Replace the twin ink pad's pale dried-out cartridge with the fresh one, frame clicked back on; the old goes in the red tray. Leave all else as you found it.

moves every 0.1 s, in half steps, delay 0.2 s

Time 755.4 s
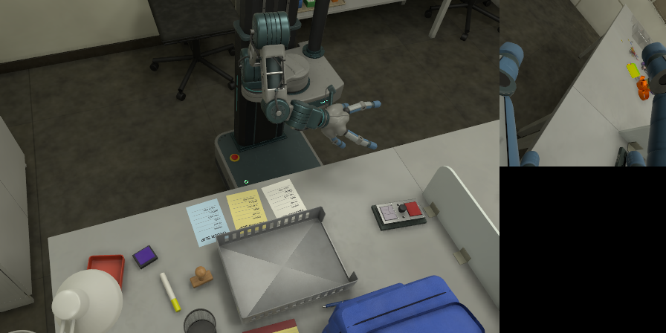C554 R597772491584547528533497406160t500407658i593500658m500593658r407500658e520692505

hold
R501496496495502503500
R503488492490502511500
R506480489485504518500
R509476483478506523500
R510472479475506526500
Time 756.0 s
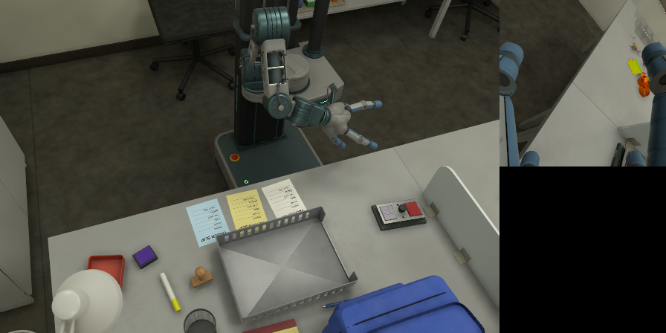C554 R597771490581553525533494406160t500407658i593500658m500593658r407500658e520691508

R510470479473508528500
R512470478473508528500
R511470480473508528500
R512470478473508528500
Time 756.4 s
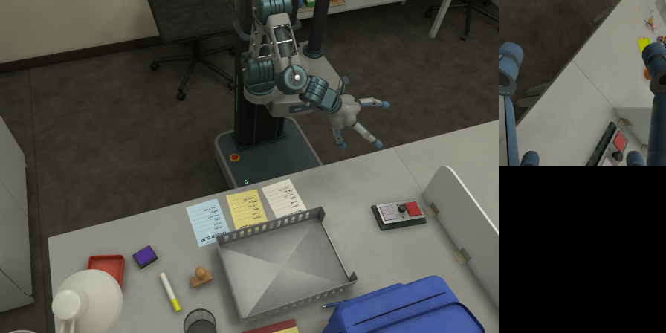C554 R599766485571570510530483406160t500407658i593500658m500593658r407500658e520685523

R510470479473506528500
R510472479473506528500
R511472480473508528500
R511474480473508528500
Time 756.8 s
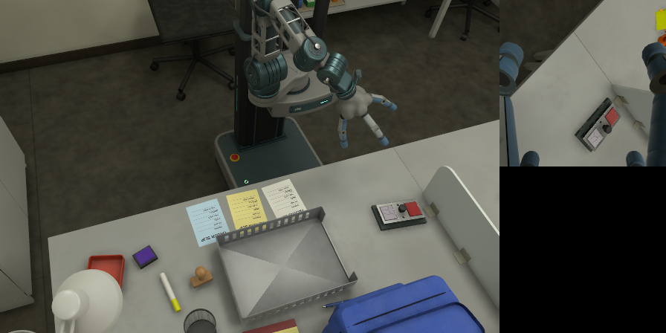C554 R601760480556583492530471409160t500407658i593500658m500593658r407500658e519684533

R511474480475508526500
R509480483478506523500
R508486489483504517500
R503492494490502511500
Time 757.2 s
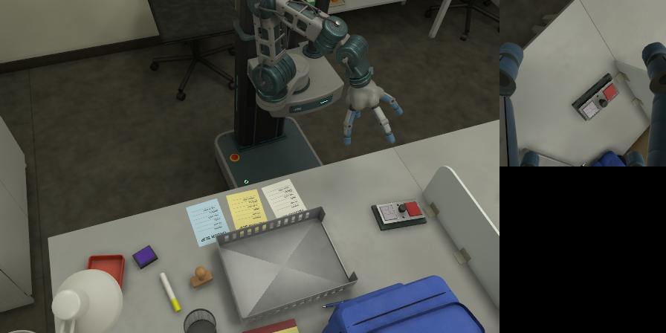C554 R602754475539588474532461414160t500407658i593500658m500593658r407500658e518685533

hold
R500500498
hold
hold
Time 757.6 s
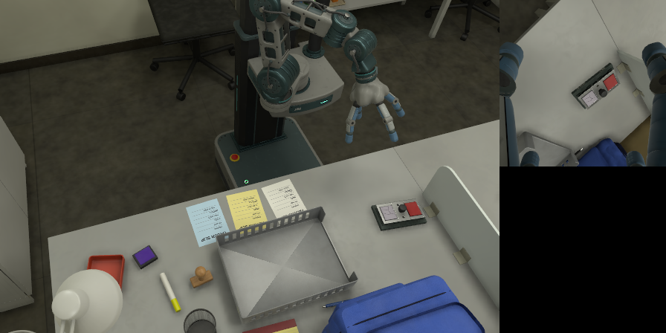C554 R603753474533589468533458416160t500407658i593500658m500593658r407500658e520685531

hold
B500500496
B500500490
B500500482
B501500475
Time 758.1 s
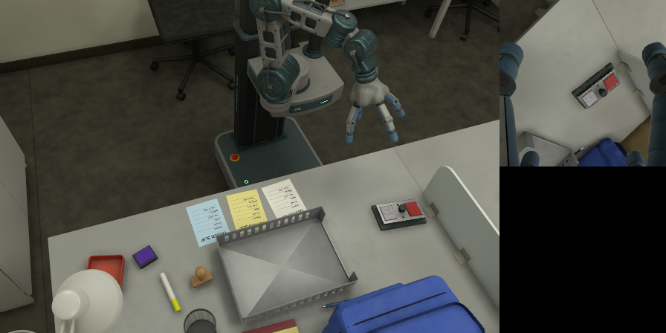C554 R603753474533589468533458416160t500407658i593500658m500593658r407500658e520685531

B501500469
R498500500 B501500463
B501500457
R498500500 B501500451
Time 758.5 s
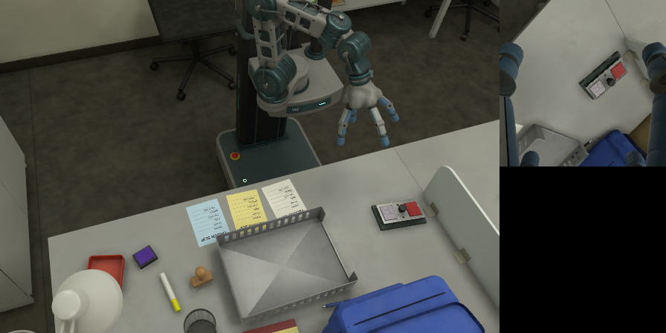C554 R596753469531589466527458414160t500407658i593500658m500593658r407500658e517685532

B501500446
B501500441
B501500437
B502500432
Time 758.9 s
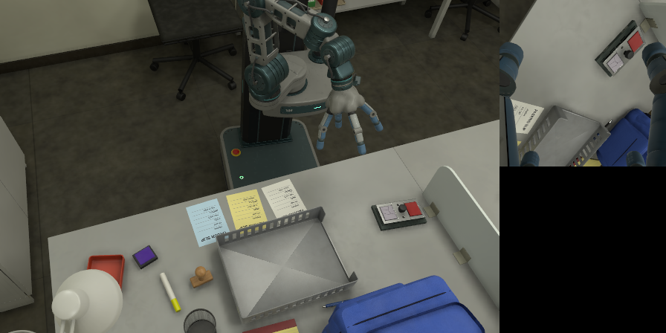C554 R579753462526589462515458411160t500407658i593500658m500593658r407500658e510685536

B502500428
B502500425
R498500500 B501500422
B501500419
